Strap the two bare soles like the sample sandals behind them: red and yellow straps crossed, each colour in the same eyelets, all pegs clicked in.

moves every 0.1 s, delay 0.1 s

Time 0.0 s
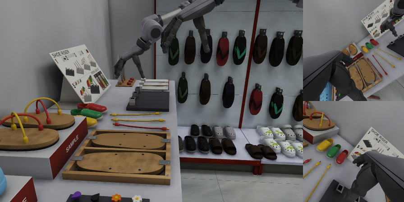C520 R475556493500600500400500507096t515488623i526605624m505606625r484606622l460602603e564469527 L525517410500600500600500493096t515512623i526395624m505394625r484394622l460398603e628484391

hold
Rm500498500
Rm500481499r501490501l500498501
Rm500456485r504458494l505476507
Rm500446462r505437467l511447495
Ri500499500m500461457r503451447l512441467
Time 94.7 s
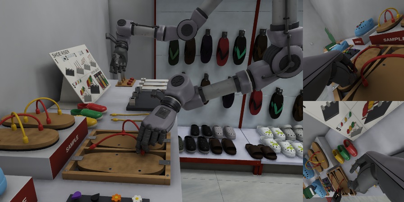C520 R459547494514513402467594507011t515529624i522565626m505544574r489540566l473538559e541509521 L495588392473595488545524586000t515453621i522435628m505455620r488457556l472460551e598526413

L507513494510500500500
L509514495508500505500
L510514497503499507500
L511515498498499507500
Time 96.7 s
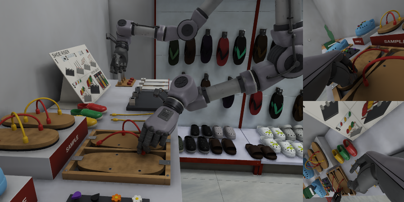C520 R459547494514513402467594507011t515529624i522565626m505544574r489540566l473538559e541509521 L496588391467594492544523587000t515454622i522436628m505456620r488457556l472460551e600526411

L498496496t500514502i500501497m500482505r500503507l501502507
L498495497t499516503i500500498m500482506r500502507l500501505
L499494499t498516503i500501498m500483506r500500505l500500504
L500496500t499507501
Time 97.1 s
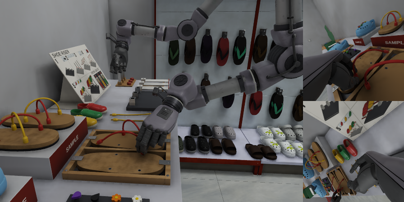C520 R459547494514513402467594507011t515529624i522565626m505544574r489540566l473538559e541509521 L495586390467594492544523587015t515468624i522437626m505439625r489461564l473462558e600526411

Lt500501500m500499500
Lt500498500
L500500500t500497500i500501500m500503499
Lt500494500i500504500m500506500
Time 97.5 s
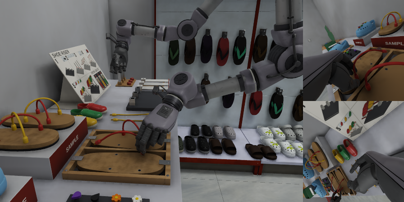C520 R459547494514513402467594507011t515529624i522565626m505544574r489540566l473538559e541509521 L495585390468594492544523587019t515470624i522436625m505436626r489460566l473462560e600525411

hold
L500500500t500498500i500502500m500501500
Lt501493498i500503499m500503498r500500499l500500499
Lt500499500i500501500m500501500r500500499l500501500
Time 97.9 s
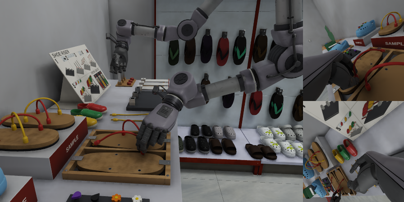C520 R459547494514513402467594507011t515529624i522565626m505544574r489540566l473538559e541509521 L495585390468594491544523587010t515465624i522439625m505441625r489460566l473462560e600525411

Lt500498500m500501500
Lt501493498i500504499m500504499r500500498l500500498
Lt500501500i500502500m500499500r500500501l500499500
Lm500499500
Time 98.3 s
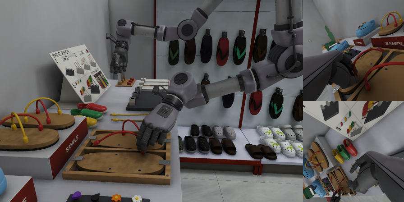C520 R459547494514513402467594507011t515529624i522565626m505544574r489540566l473538559e541509521 L495585390468594491544523587004t516461623i522440625m505444624r489460564l473463558e600525411

Li500499500m500500501l500500501
Lm500504501
Lm500504500
Lm500506500
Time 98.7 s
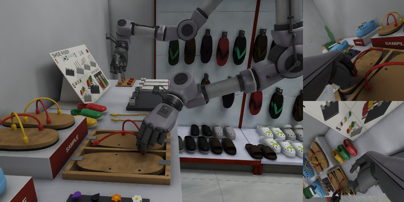C520 R459547494514513402467594507011t515529624i522565626m505544574r489540566l473538559e541509521 L495585390468594491544523587007t515464624i522439625m505445626r489460566l473462559e600525411

Lt500501500m500506499
Lt500499500m500501499
Lt501489497i500506499m500504497r500500498l500500499
Lt502479492i499511496m500508495r500500497l500500497
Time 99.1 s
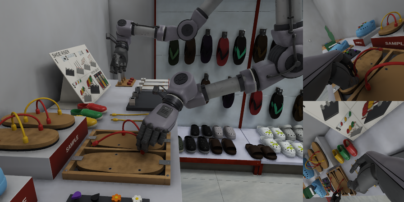C520 R459547494514513402467594507011t515529624i522565626m505544574r489540566l473538559e541509521 L495585390468594491544523587004t515464624i522440625m505449625r489460566l473462559e600525411

Lt503478491i499512496m500510495r500500497
Lt502486495i499509497m500505498r500500497l500500498
Lt501492497i499506498m500501499r500500497l500500498
Lt500497500i500504499m500499501l500499498
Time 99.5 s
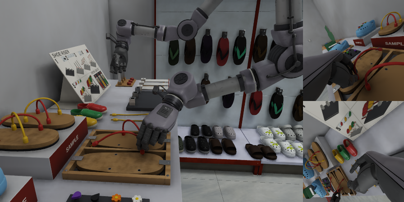C520 R459547494514513402467594507011t515529624i522565626m505544574r489540566l473538559e541509521 L495585390468594492544523587000t515458623i522440625m505453623r489460562l473462556e600525411

Lt500498500r500499499l500499499
Lr500499500
Lt500497499i500506499r500500501l500500501
hold
Lm500502499r500500501
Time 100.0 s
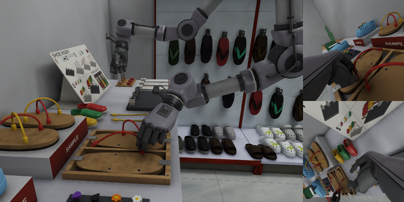C520 R459547494514513402467594507011t515529624i522565626m505544574r489540566l473538559e541509521 L495585390468594491544523587000t515459623i522440626m505451624r489459561l473461555e600525411

Lt501496498l500500501
hold
hold
Lt500495499
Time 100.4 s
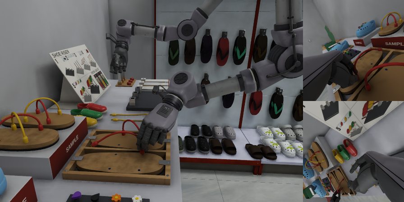C520 R459547494514513402467594507011t515529624i522565626m505544574r489540566l473538559e541509521 L495585390468594491544523587000t515459623i521441626m505452624r489459562l473462556e600525411

L501502500
L501504501
L502507501r500500501
L503509501
L505511501
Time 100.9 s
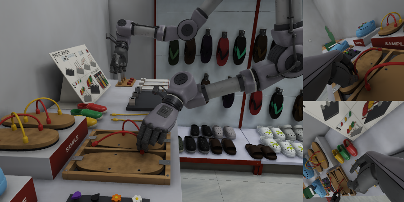C520 R459547494514513402467594507011t515529624i522565626m505544574r489540566l473538559e541509521 L495585390467594491544523587000t515459623i522440626m505452624r489459562l473462556e601525411

L505513501500500498500
L505514501
hold
hold
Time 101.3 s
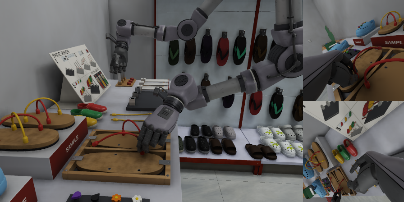C520 R459547494514513402467594507011t515529624i522565626m505544574r489540566l473538559e541509521 L496587391468594491544523587000t516457623i522438627m505451624r489459563l473462556e601525411

hold
Lt500495498i499510497m500503499
Lt501493498r500500499
L503507501
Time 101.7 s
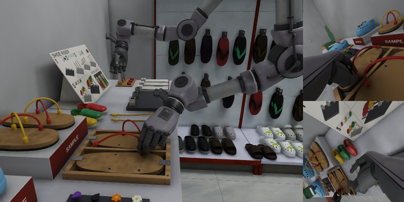C520 R459547494514513402467594507011t515529624i522565626m505544574r489540566l473538559e541509521 L496587390467594491544524587000t515458623i522437627m505451624r489459563l473462556e601525411

Lt501491497i499512497m500504498l500500499
L502504500t501490496i499512496r500500499
L500500500501500500500t501489496i499513496m500505498
L498499500t501488495i499514495m500505497
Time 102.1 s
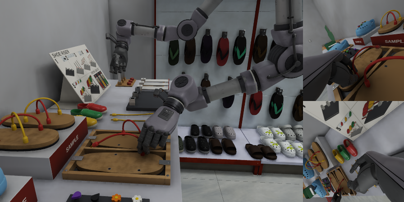C520 R459547494514513402467594507011t515529624i522565626m505544574r489540566l473538559e541509521 L496587390468594491544523587000t516457623i522438627m505452624r489459562l473462556e601525411

L498498499t501486495m500506497r500500499
L498497499t501490496i499511496m500503498
L498498500t501496499i499508498m500501500
Lr500500501
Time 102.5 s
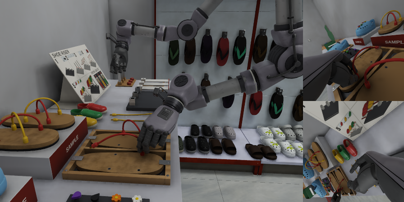C520 R459547494514513402467594507011t515529624i522565626m505544574r489540566l473538559e541509521 L496587390468594492544523587000t515458623i522439626m505453624r489459561l473462555e600525411

hold
Lr500500502l500500501
hold
hold
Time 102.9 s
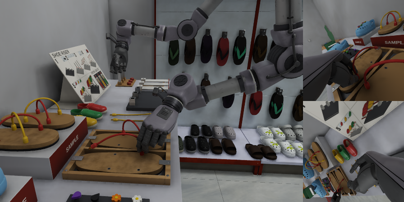C520 R459547494514513402467594507011t515529624i522565626m505544574r489540566l473538559e541509521 L495586390468594492544523587000t515460624i522440626m505453624r489459562l473462556e600525411

hold
hold
hold
hold
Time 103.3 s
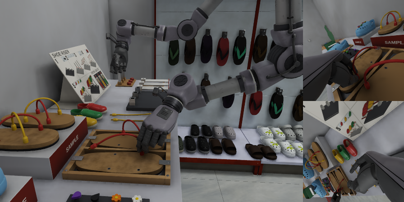C520 R459547494514513402467594507011t515529624i522565626m505544574r489540566l473538559e541509521 L495586390468594492544523587000t515460624i522440626m505453624r489459563l473462556e600525411

hold
hold
hold
hold
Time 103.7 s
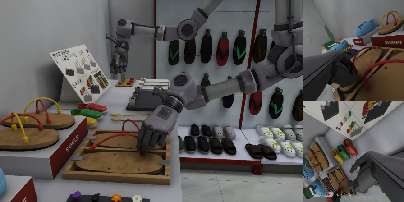C520 R459547494514513402467594507011t515529624i522565626m505544574r489540566l473538559e541509521 L495586390468594492544523587000t515460624i522440626m505453624r489459563l473462556e600525411

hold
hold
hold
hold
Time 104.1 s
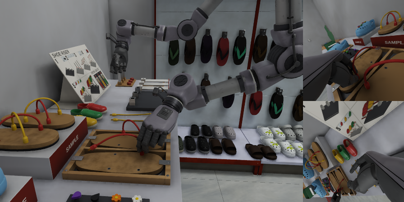C520 R459547494514513402467594507011t515529624i522565626m505544574r489540566l473538559e541509521 L495586390468594492544523587000t515460624i522440626m505453624r489459563l473462556e600525411

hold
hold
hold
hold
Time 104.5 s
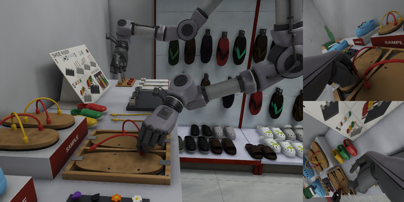C520 R459547494514513402467594507011t515529624i522565626m505544574r489540566l473538559e541509521 L495586390468594492544523587000t515460624i522440626m505453624r489459563l473462556e600525411

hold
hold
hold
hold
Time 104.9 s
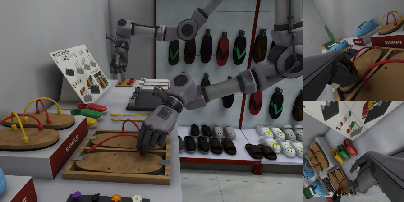C520 R459547494514513402467594507011t515529624i522565626m505544574r489540566l473538559e541509521 L495586390468594492544523587000t515460624i522440626m505453624r489459563l473462556e600525411

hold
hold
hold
R500501498500499503500 L500499500t500495498i499506498m500500499
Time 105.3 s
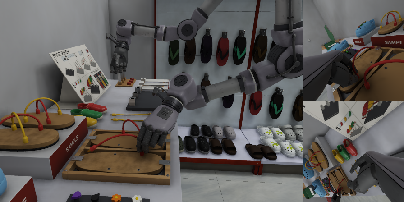C520 R459547494514513402467594507011t515529624i522565626m505544574r489540566l473538559e541509521 L495586390468594492544523587000t515460624i522440626m505453624r489459563l473462556e600525411

R500503496500497507500 Lt500502500i500501499m500492501r500501502l500501502
R500504493501496510500 L500499500t500511500i501495499m500484501r500501503l500501503
R500505492501495512500 L500498500t500514500i501492499m500484501
R500506491500495513500 L503497499m500487501r500500502
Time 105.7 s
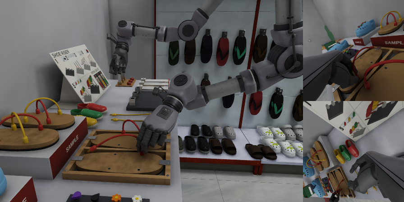C520 R459548493517515403458591506011t515529624i522565626m505544574r489540566l473538559e542510520 L495586390467594492544523587006t515463624i522439625m505445625r489460564l473462558e600525411

R501506491500495513500 L505496498500501499500m500493500r500500501
R501506491501495513500 L506492495499507496500i500499500m500497500
R500506491501495513500 L504488491497515493500
R500506491500495514500 L500487489497522491500
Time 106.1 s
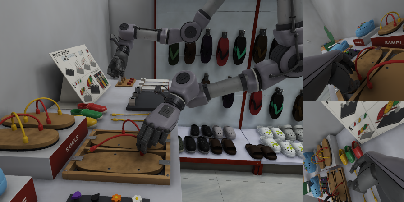C520 R459551489521519404441581503011t515529624i522565626m505544574r489540566l473538559e545511518 L497584389469595492548522585027t515474624i522432625m505432625r489460566l473462559e603525410

R501506491500496513500 L495489488498525489500
R501505491501496513500 L490490488498527489500
R500505491501495513500 L487492488499527491500
R501506491500495513500 L487494489501527492500
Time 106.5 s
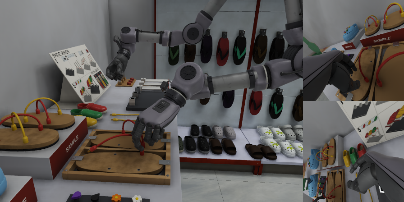C520 R460553485524524406426567499011t515529624i522565626m505544574r489540566l473538559e547513515 L496579385482598498578515561027t515474624i522432625m505432625r489460566l473462559e604523397

R501506491500495513500 L487494490502527493500
R501506491500495513500 L486494490502526495500
R500505491500495513500 L485495490503525496500
R501506492501495512500 L486497491504524497500
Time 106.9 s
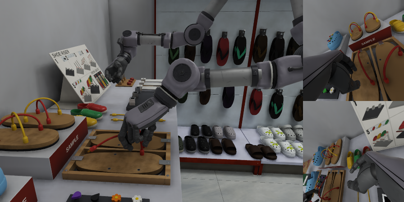C520 R460556481526530408414551492011t515529624i522565626m505544574r489540566l473538559e548514514 L490577380493600504596506526027t515474624i522432625m505432625r489460566l473462559e598520378

R501506491501496512500 L486498491505523499500
R501506491500496513500 L486498491505522501500
R501506491500495513500 L485497491505522503500
R501505492501495513500 L486497492505521505500
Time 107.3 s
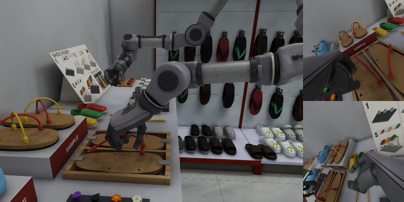C520 R461559477526535410407534486011t515529624i522565626m505544574r489540566l473538559e549514513 L484576376497599512599504490027t515474624i522432625m505432625r489460566l473462559e589512360

R500505492501495513500 L486497492505520506500
R501506492501495513500 L486498493505519508500
R501505492500495513500 L485498494504518510500
R502506491500495513500 L485498496503518513500
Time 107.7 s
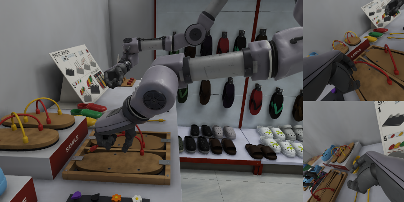C520 R461561473525542413403515479011t515529624i522565626m505544574r489540566l473538559e549514512 L478574373493598520591514462027t515474624i522432625m505432625r489460566l473462559e579505351

R501506491500495512500 L486498498502517514500
R501506491501495513500 L486498500501516516500
R500505492501495513500 L485498503500516517500
R501506492500495513500 L487499507498516519500
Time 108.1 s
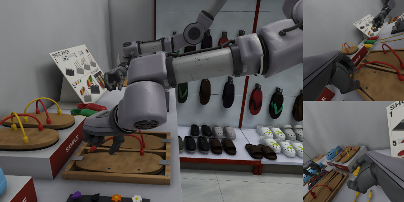C520 R461564470523547415404496472011t515529624i522565626m505544574r489540566l473538559e547513512 L470573372479594526574533441027t515474624i522432625m505432625r489460566l473462559e571503349

R501506492500496513500 L488499510497515520500
R502505494501496511500 L491500512496514521500
R501503496501497509500 L493501513494514521500
R500501498500498505500 L494502515492514522500
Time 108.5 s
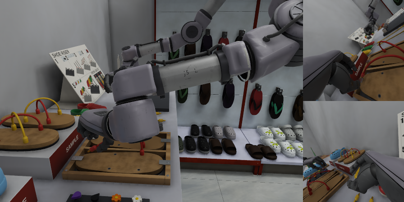C520 R462567466520551416409479465011t515529624i522565626m505544574r489540566l473538559e545511513 L465573376458586529547548426027t515474624i522432625m505432625r489460566l473462559e564505352

L496502515491513521500
L498502512491510518500
L499501508492508515500
L500500504495505509500
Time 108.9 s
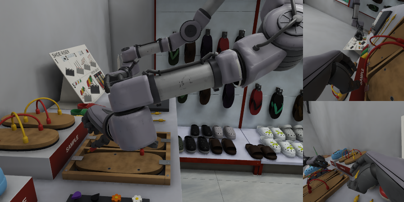C520 R462567466519552417410475464011t515529624i522565626m505544574r489540566l473538559e544510513 L462573382439574528517547413027t515474624i522432625m505432625r489460566l473462559e562508356

hold
hold
L500508500497496499500
L500516500493492498500
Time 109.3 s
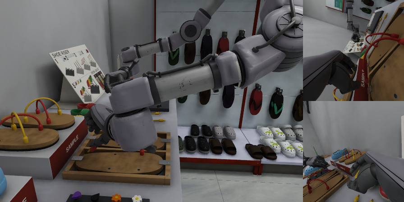C520 R462567466519552417410475464011t515529624i522565626m505544574r489540566l473538559e544510513 L462573383434570528509544411027t515474624i522432625m505432625r489460566l473462559e562508356

L501520503491491498500
L500518504491491498500t500499500i500501500m500502500
L499513504494494499500t500495500i500505500m500505500
L499508502t500492500i499508500m500505500
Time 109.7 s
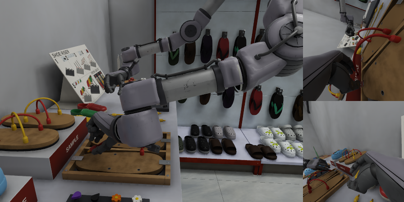C520 R462567466519552417410475464011t515529624i522565626m505544574r489540566l473538559e544510513 L462580383434574511522533408027t515474624i522432625m505433625r489460566l473462559e567512360

Lt500496500i500504500m500505500
L499501500t500497500i500505500m500505500
Lt500497500m500504500
hold
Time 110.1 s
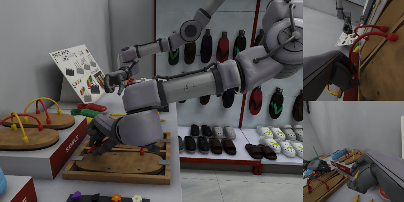C520 R462567466519552417410475464011t515529624i522565626m505544574r489540566l473538559e544510513 L461582384434575509523531408014t515468624i522439625m505439625r489460566l473462559e567513362

Li500502499m500502499
Lt501490497i499506498m500506498r500500498l500500499
Lt502480492i499511496m500511495r500500497l500500497
Lt503475489i499513495m500512494r500500497
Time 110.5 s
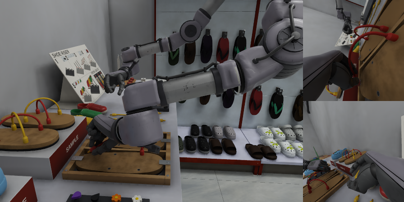C520 R462567466519552417410475464011t515529624i522565626m505544574r489540566l473538559e544510513 L461583384434575509523531408007t515465624i521442625m505443625r489460566l473462559e567513362

Lr500500497l500500498
Li499513495m500512494r500500497l500500498
Lr500500497l500500498
Lr500500497l500500498
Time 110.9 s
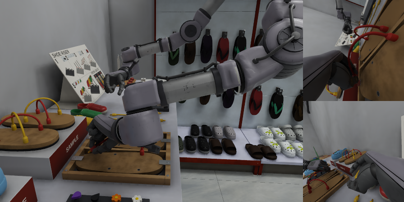C520 R462567466519552417410475464011t515529624i522565626m505544574r489540566l473538559e544510513 L461583384434575509523531408004t515462623i521443625m505444625r489460561l473462556e567513362

Lr500499497l500499498
hold
L500499500500500499500
L500495499502498495500t502478491r500499498l500499498
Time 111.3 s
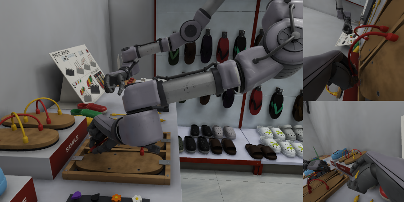C520 R462567466519552417410475464011t515529624i522565626m505544574r489540566l473538559e544510513 L461583384434575509523531408004t515462623i521443625m505444625r488459558l473462553e567513362

L500491498505495490500
L501488496507492486500
L503486493508491483500
L505487490509490482500
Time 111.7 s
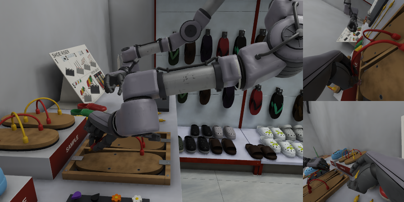C520 R462567466519552417410475464011t515529624i522565626m505544574r489540566l473538559e544510513 L462579383447584510536533413004t515462623i521443625m505444625r488458556l472461551e568512360

L507489488509490481500
L508492487509490481500
L508495486509490482500
L508502486509490481500
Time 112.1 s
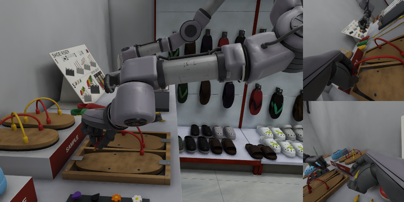C520 R462567466519552417410475464011t515529624i522565626m505544574r489540566l473538559e544510513 L466575378470594516558531425004t515462623i521443625m505444625r488458556l472461551e568508355

L506508488508490481500
L503512492508490482500
L501514496509490482500
L499511497508492484500
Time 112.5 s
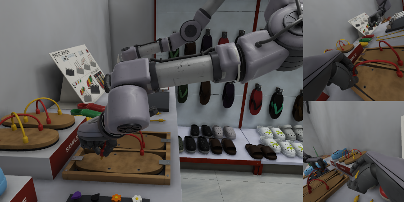C520 R462567466519552417410475464011t515529624i522565626m505544574r489540566l473538559e544510513 L469579373493596526576522438004t515462623i521443625m505444625r488458556l472461551e564507355

L498508498506494487500
L499504499503496493500
hold
hold
